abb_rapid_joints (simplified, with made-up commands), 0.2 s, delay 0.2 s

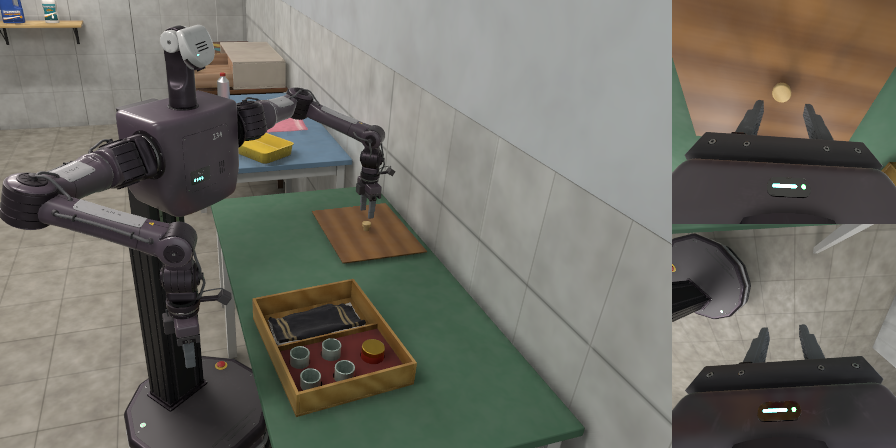R joints 117 70 -130 113 -73 3 -105, 410 -345 162, 0 0 -100, 82 -57 0, 43. L joints 103 103 -120 85 -72 -1 -50, 278 619 95, 0 0 -100, 84 -54 0, 57. Torso joints 787. Base. Camera 1195 -961 1027, -49 73 -48, 82 57 5
T_ROB_R: MoveAbsJ [116.9,69.8,-130.2,112.6,-72.8,2.7,-105.0], v10, fine, tool0;
T_ROB_R: g_MoveTo 42.9;
T_ROB_L: MoveAbsJ [103.0,103.2,-120.0,85.0,-72.5,-1.2,-50.4], v10, fine, tool0;
T_ROB_L: g_MoveTo 57.3;
Set_torso [786.6];
Set_base [0.0,0.0,0.0];

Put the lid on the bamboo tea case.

T_ROB_R: MoveAbsJ [117.1,70.3,-130.3,112.4,-73.2,2.6,-105.7], v10, fine, tool0;
T_ROB_L: MoveAbsJ [102.5,103.1,-120.8,84.4,-71.1,-1.0,-50.8], v20, fine, tool0;
Set_base [-0.1,0.1,0.0];
